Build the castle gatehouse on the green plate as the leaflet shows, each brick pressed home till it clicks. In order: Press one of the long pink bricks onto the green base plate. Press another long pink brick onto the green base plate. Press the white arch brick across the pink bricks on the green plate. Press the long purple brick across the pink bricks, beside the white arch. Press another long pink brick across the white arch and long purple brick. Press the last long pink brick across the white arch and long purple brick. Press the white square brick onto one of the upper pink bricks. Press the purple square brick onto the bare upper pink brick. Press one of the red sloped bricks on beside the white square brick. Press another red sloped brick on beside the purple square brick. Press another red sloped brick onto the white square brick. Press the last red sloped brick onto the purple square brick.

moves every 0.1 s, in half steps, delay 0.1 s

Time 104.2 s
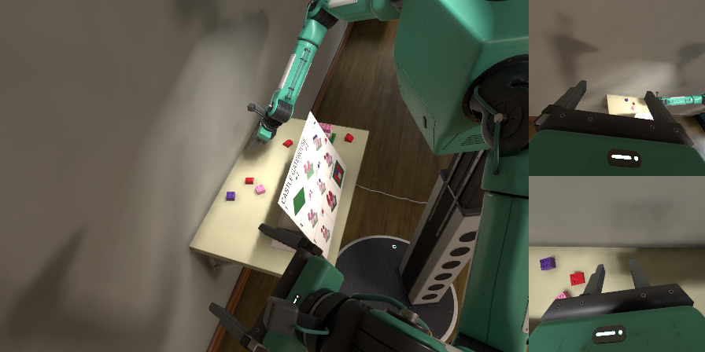C548 R464744506442581509515499599046e540636558 L481607306431535563555469578110e574663284

R458510393500492500500
R460510394500494500500e442532428
R459512396499494502500
R463514397499492502500
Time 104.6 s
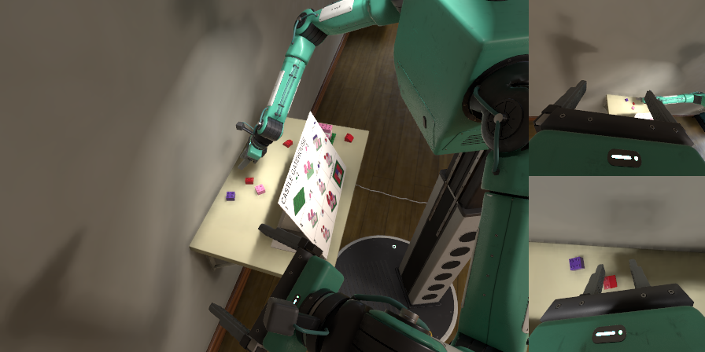C548 R455746484442581507510499599046e528644544 L481607306431535563555469578110e574663284

R466514401500492500500
R470514416500494500500
R476514433
R486514457500496500500
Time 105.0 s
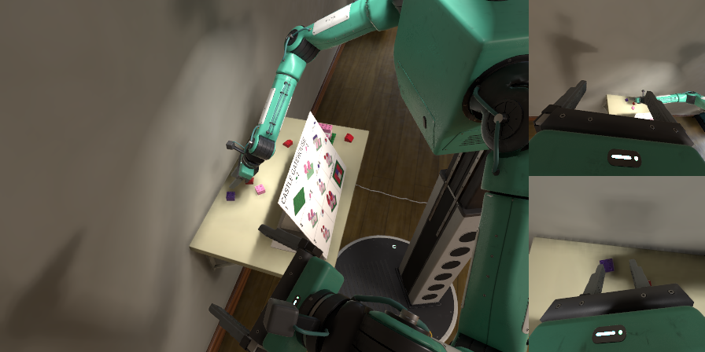C548 R447750464442581504505499600046e519650529 L481607306431535563555469578110e574663284

R492512473
R498508490
hold
hold
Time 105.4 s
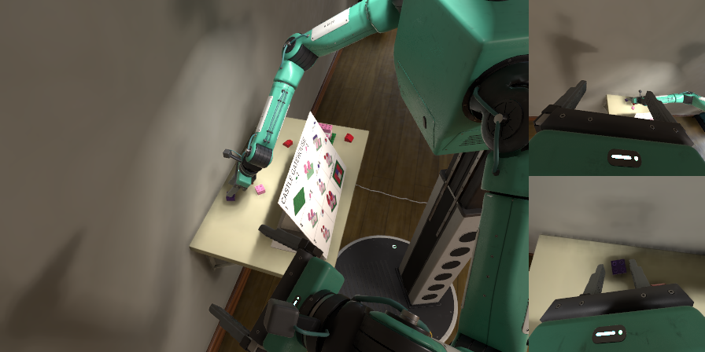C548 R445752459442581503504499600046e517653522 L481607306431535563555469578110e574663284

hold
hold
R495512502
R492526503
R493536501
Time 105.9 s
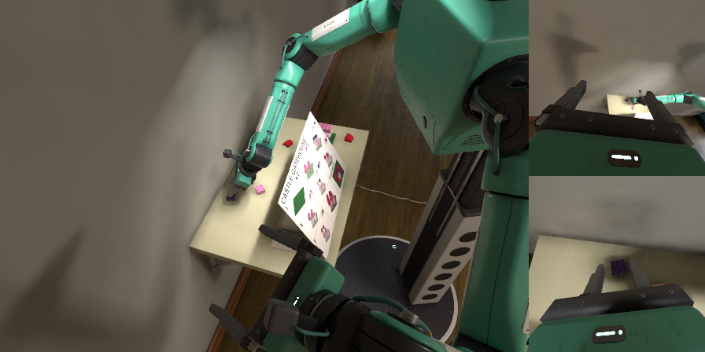C548 R445753459442581503504499600046e517653522 L481607306431535563555469578110e574663284

R497536501
R499530502
R502520501
R501508503
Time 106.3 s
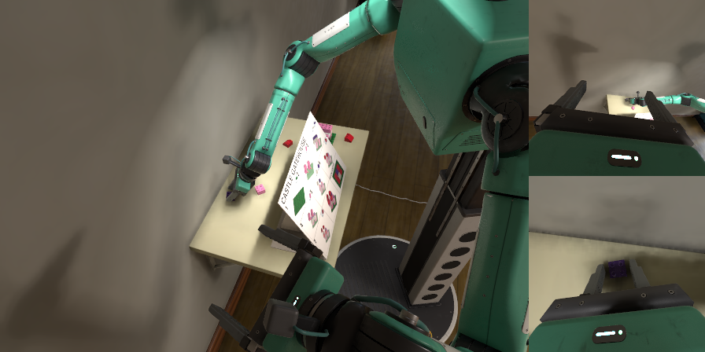C548 R444761459442581503504499600046e517657517 L481607306431535563555469578110e574663284

hold
hold
hold
R502498501497500501473
hold
